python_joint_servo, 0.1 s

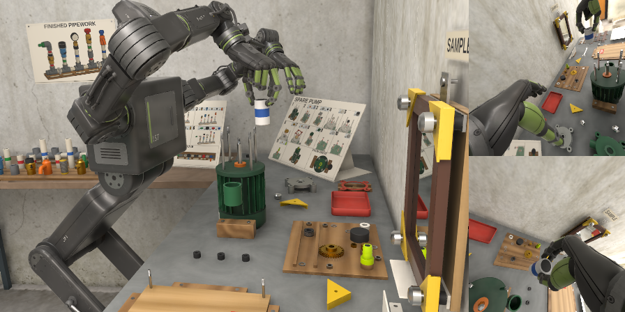R joints 123 29 -83 111 87 -101 89, 421 -70 361, 2 1 -100, 99 -17 2, 28, tips 14 24 124, 24 67 125, 6 67 125, -10 43 56, -22 42 51. L joints 122 86 -87 114 119 -75 4, 372 298 339, 0 -25 -97, -82 55 -14, 96, tips 15 12 123, 21 -106 124, 4 -106 125, -13 -107 122, -28 -104 102. Torso joints 325. Base. Camera 724 -1033 487, -36 90 -25, 93 36 -5
right.servo_j([2.154, 0.505, -1.449, 1.935, 1.523, -1.769, 1.562])
right.gripper.move(0.028)
right.move_thumb(0.014, 0.024, 0.124)
right.move_index(0.024, 0.067, 0.125)
right.move_middle(0.006, 0.067, 0.125)
right.move_ring(-0.010, 0.043, 0.056)
right.move_little(-0.022, 0.042, 0.051)
left.servo_j([2.133, 1.503, -1.519, 1.992, 2.069, -1.311, 0.074])
left.gripper.move(0.096)
left.move_thumb(0.015, 0.012, 0.123)
left.move_index(0.021, -0.106, 0.124)
left.move_middle(0.004, -0.106, 0.125)
left.move_ring(-0.013, -0.107, 0.122)
left.move_little(-0.028, -0.104, 0.102)
torso.move(0.325)
base.move(0.000, 0.000, 0.000)

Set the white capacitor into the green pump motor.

right.servo_j([2.281, 0.530, -1.581, 2.123, 1.654, -1.748, 1.845])
right.gripper.move(0.013)
right.move_thumb(0.015, 0.039, 0.120)
right.move_index(0.023, 0.060, 0.124)
right.move_middle(0.006, 0.059, 0.122)
right.move_little(-0.021, 0.042, 0.051)
left.servo_j([2.134, 1.502, -1.519, 1.989, 2.070, -1.313, 0.073])
torso.move(0.324)
